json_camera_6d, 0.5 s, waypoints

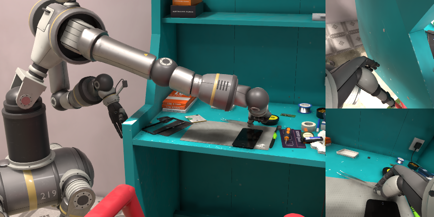R 311 52 1725, -23 71 66, 65 -39 65, 0, tips 13 32 105, 14 42 105, 5 36 58, -8 34 52, -18 33 47. L -137 75 1829, 26 67 -69, -33 -61 -72, 81, tips 13 10 103, 18 -89 104, 3 -89 105, -11 -90 102, -24 -88 86. Camera 1407, -3 -94 -34
{"right": {"position": [0.311, 0.052, 1.725], "rotation": [-0.721, -0.581, 0.378, 0.654, -0.390, 0.648], "gripper": 0.000, "thumb": [0.013, 0.032, 0.105], "index": [0.014, 0.042, 0.105], "middle": [0.005, 0.036, 0.058], "ring": [-0.008, 0.034, 0.052], "little": [-0.018, 0.033, 0.047]}, "left": {"position": [-0.137, 0.075, 1.829], "rotation": [0.907, -0.418, -0.062, -0.330, -0.610, -0.720], "gripper": 0.081, "thumb": [0.013, 0.010, 0.103], "index": [0.018, -0.089, 0.104], "middle": [0.003, -0.089, 0.105], "ring": [-0.011, -0.090, 0.102], "little": [-0.024, -0.088, 0.086]}}

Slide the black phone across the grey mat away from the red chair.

{"right": {"position": [0.311, 0.055, 1.727], "rotation": [-0.693, -0.581, 0.425, 0.673, -0.312, 0.671], "gripper": 0.000, "thumb": [0.012, 0.037, 0.103], "index": [0.014, 0.039, 0.104], "middle": [0.005, 0.036, 0.058], "ring": [-0.008, 0.034, 0.052], "little": [-0.018, 0.033, 0.047]}, "left": {"position": [-0.137, 0.075, 1.829], "rotation": [0.907, -0.417, -0.062, -0.330, -0.610, -0.720], "gripper": 0.081, "thumb": [0.013, 0.010, 0.103], "index": [0.018, -0.089, 0.104], "middle": [0.003, -0.089, 0.105], "ring": [-0.011, -0.090, 0.102], "little": [-0.024, -0.088, 0.086]}}
